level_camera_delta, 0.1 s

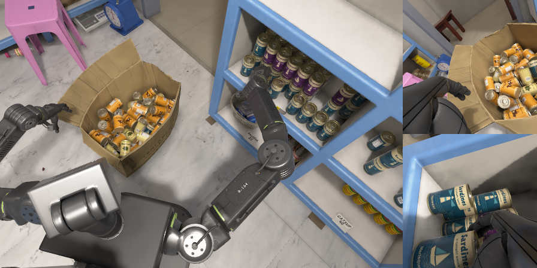R 319 798 676, 55 78 28, -5 -31 95, 49, tips 12 9 105, 20 69 105, 5 72 105, -8 34 53, -18 33 49. L -502 899 500, 0 100 0, -22 0 -98, 81, tips 13 11 103, 20 -89 104, 5 -89 105, -8 -33 56, -18 -32 51. Base. Camera 1364, 6 89 45, 100 -7 0

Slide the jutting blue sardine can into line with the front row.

R500500501500500500485t504535491i498481497m500481495r500500498l501500498 L500500500500500500500t500500500i500500500m500500500r500500500l500500500 B500500500
